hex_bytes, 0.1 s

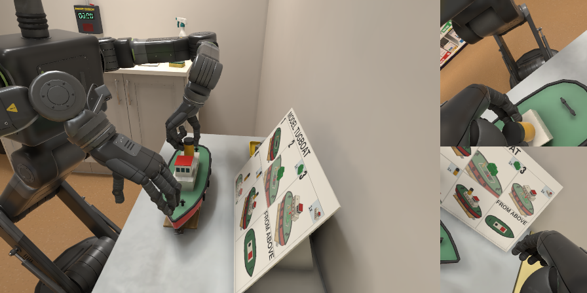R -125 339 394, 0 100 0, 100 0 -5, 82, tips 15 -2 124, 21 95 125, 4 95 125, -12 96 122, -28 96 106. L -79 392 701, 26 97 -3, 96 -26 -7, 25, tips 16 -26 124, 24 -66 125, 6 -66 125, -10 -43 55, -22 -42 51. Base. Camera 552, 2 49 87, 100 -3 0

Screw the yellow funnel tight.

8008008008008008002618008008008008008008008008008008008008008008007FA8028017FD743AB2E5A800800800800800800800800800800800800800800800800800800
